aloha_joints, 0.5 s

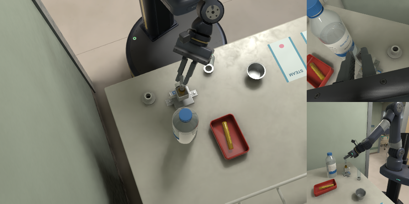R joints 23 22 111 -90 31 -64, 451 -292 169, 37 -72 -59, -89 -46 -1, 15. Torso joints 547. Camera 794 -548 1222, -30 13 -95, 57 82 -7
[0.404, 0.384, 1.936, -1.565, 0.541, -1.122, 0.13, 0.547]

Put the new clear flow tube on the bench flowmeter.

[0.402, 0.412, 1.946, -1.629, 0.543, -1.046, 0.08, 0.547]
